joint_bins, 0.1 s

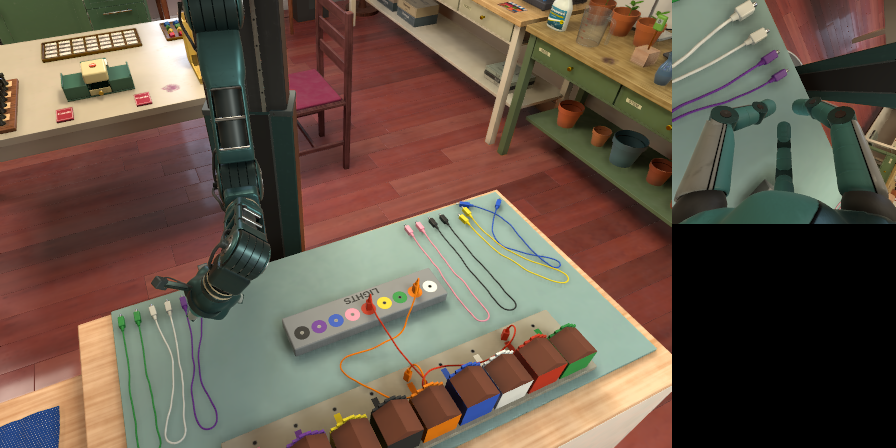R joints -13 25 85 -39 -111 -160, 429 -10 932, -55 -28 -79, -74 59 31, 24, tips 0 -20 152, 18 10 152, -18 10 152. Torso joints 736. Base. Camera 1017 252 1708, -72 -1 -70, -2 100 0

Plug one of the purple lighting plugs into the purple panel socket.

133 133 110 127 132 131 41 128 128 128 128 128 128 128 128 128 128 128 128 128
